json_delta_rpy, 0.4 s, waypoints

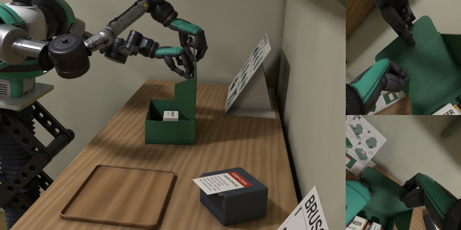R 624 -29 263, 18 1 -98, 98 11 18, 0, tips 13 41 123, 21 53 125, 1 54 124, -10 43 56, -22 41 51. L 592 59 181, 55 0 -83, -83 1 -55, 0, tips 16 -45 122, 24 -51 126, 4 -44 122, -10 -43 55, -22 -42 50. Base. Camera 770 -1414 533, -14 94 -32, 99 16 2

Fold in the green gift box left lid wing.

{"right": {"position": {"x": 1.0, "y": -0.3, "z": -10.4}, "rotation": {"roll": 0.0, "pitch": 0.8, "yaw": -0.1}, "thumb": {"thumb_x": 6.1, "thumb_y": 29.2, "thumb_z": -14.8}, "index": {"index_x": -1.5, "index_y": -14.2, "index_z": -6.5}, "middle": {"middle_x": 3.8, "middle_y": -13.8, "middle_z": -7.6}, "ring": {"ring_x": 0.0, "ring_y": 0.4, "ring_z": 0.4}, "little": {"little_x": 0.4, "little_y": 0.1, "little_z": 0.0}}, "left": {"position": {"x": -11.9, "y": 8.4, "z": -1.8}, "rotation": {"roll": 0.1, "pitch": 6.5, "yaw": -0.6}, "thumb": {"thumb_x": -1.0, "thumb_y": 3.0, "thumb_z": 0.0}, "index": {"index_x": 0.0, "index_y": 1.2, "index_z": -0.1}, "middle": {"middle_x": 1.0, "middle_y": -5.5, "middle_z": 2.7}, "ring": {"ring_x": 0.2, "ring_y": 0.7, "ring_z": 4.0}, "little": {"little_x": 1.0, "little_y": 2.0, "little_z": 3.9}}, "base": {"forward": 0.0, "left": 0.1, "turn_left": 0.0}}
